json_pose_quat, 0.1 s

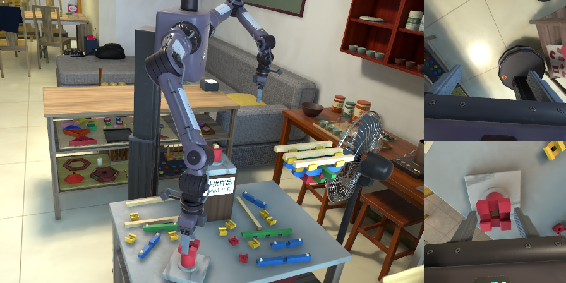R 237 -688 110, 1 0 -100, 12 99 0, 62. L 398 330 290, 0 0 -100, 0 -100 0, 110. Base. Camera 357 -1580 854, -8 91 -41, 99 14 10
{"right": {"position": [0.237, -0.688, 0.110], "rotation": [0.006, 0.061, 0.998, 0.000], "gripper": 0.062}, "left": {"position": [0.398, 0.330, 0.290], "rotation": [0.000, -1.000, 0.000, 0.001], "gripper": 0.110}, "base": [0.000, 0.000, 0.000]}

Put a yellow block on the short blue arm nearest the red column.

{"right": {"position": [0.233, -0.680, 0.138], "rotation": [0.005, 0.040, 0.999, 0.001], "gripper": 0.044}, "left": {"position": [0.398, 0.331, 0.290]}}
